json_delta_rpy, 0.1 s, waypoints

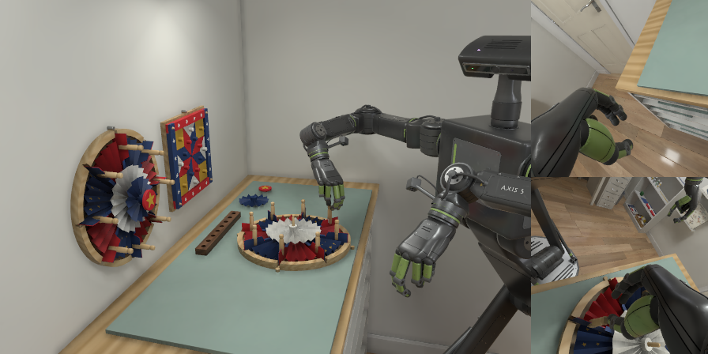R 339 -304 971, 1 -1 -100, -6 100 -1, 23, tips 14 28 124, 24 67 125, 6 66 125, -10 40 66, -21 39 59. L 419 220 1007, 1 1 -100, -97 -25 -1, 30, tips 15 -24 124, 24 -69 126, 6 -69 125, -10 -40 66, -22 -39 59. Base. Camera 926 898 1511, -28 -90 -32, -95 31 -3

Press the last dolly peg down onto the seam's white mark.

{"right": {"position": {"x": -1.1, "y": -0.8, "z": -7.0}, "rotation": {"roll": 0.1, "pitch": 0.2, "yaw": 0.1}, "grip": 0.25, "thumb": {"thumb_x": 0.6, "thumb_y": -1.1, "thumb_z": 0.4}, "index": {"index_x": 0.0, "index_y": -0.1, "index_z": 0.0}, "middle": {"middle_x": 0.2, "middle_y": 0.7, "middle_z": 0.1}, "ring": {"ring_x": 0.0, "ring_y": -0.1, "ring_z": -0.1}, "little": {"little_x": 0.4, "little_y": -0.3, "little_z": -0.3}}, "left": {"position": {"x": 0.3, "y": -0.1, "z": 0.0}, "rotation": {"roll": 0.1, "pitch": -0.1, "yaw": 0.8}, "grip": 0.32, "thumb": {"thumb_x": -0.1, "thumb_y": -0.1, "thumb_z": 0.0}, "middle": {"middle_x": 0.0, "middle_y": 0.1, "middle_z": 0.0}, "ring": {"ring_x": 0.0, "ring_y": -0.1, "ring_z": -0.8}, "little": {"little_x": 0.7, "little_y": -0.1, "little_z": -0.5}}}
